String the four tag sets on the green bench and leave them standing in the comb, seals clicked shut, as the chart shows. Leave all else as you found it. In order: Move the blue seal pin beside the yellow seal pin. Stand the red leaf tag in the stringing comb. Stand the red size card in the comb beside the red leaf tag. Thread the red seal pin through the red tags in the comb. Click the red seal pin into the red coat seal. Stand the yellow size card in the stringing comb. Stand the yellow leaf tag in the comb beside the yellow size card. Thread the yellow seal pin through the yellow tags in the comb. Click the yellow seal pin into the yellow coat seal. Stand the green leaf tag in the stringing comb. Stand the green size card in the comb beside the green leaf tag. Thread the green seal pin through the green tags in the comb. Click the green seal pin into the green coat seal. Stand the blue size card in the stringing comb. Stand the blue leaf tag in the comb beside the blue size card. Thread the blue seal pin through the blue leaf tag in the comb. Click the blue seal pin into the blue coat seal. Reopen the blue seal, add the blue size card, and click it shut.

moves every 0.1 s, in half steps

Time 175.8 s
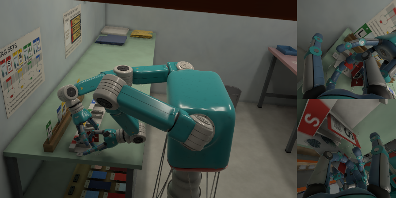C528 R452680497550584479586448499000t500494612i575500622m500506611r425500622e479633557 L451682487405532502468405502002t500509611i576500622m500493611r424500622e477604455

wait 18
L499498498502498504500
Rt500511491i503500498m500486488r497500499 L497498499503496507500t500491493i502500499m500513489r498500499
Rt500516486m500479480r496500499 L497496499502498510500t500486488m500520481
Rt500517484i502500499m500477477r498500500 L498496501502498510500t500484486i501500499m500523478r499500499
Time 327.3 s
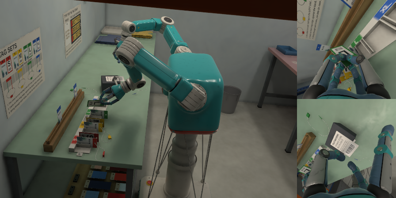C528 R466650660479596484598520495013t500487611i594500611m500513611r404500608e535602711 L454673563418555483504534594000t500506623i507500622m500493623r493500623e489590524

L540530533447554481500
L532528525456544484500
L524524516469530489500
L513512510484516494500
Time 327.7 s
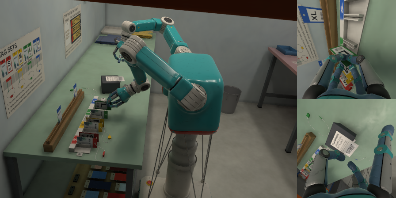C528 R466650660479596484598521495013t500487611i594500611m500513611r404500608e535602711 L460679569421560491536559573000t500506623i507500622m500493623r493500623e491590532

L505502502495506498500
Lt500487492i485499491m500516491r515499491
hold
hold
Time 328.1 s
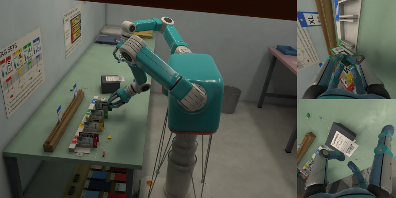C528 R466650660479596484598520495013t500487611i594500611m500513611r404500608e535602711 L461681569421561492540561568000t500506623i507500622m500493623r493500623e491590532

L501500502504500500500
L502504504509500501500
L502510504508502499500
L501516502
